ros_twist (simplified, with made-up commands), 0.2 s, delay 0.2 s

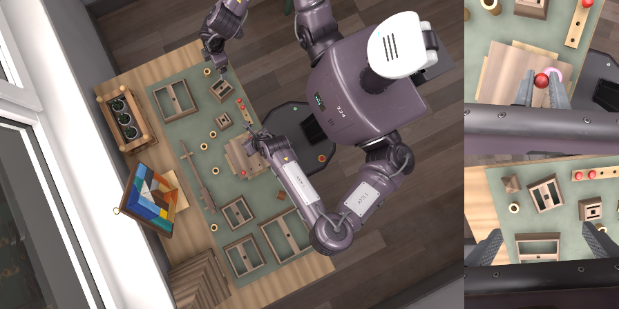R 376 -348 263, 0 0 -100, 0 100 0, 110. L 372 -53 132, 7 -34 -94, -98 -21 0, 20. Base. Camera 520 84 1191, -5 -11 -99, -90 44 0

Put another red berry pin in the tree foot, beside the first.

right_twist: {linear: {x: 0.000, y: 0.000, z: 0.000}, angular: {x: 0.00, y: 0.00, z: 0.00}}
right_gripper: {position: 0.110}
left_twist: {linear: {x: 0.081, y: 0.213, z: -0.015}, angular: {x: -0.03, y: 0.01, z: 0.39}}
left_gripper: {position: 0.011}
cmd_vel: {linear: {x: 0.000, y: 0.000}, angular: {z: 0.00}}
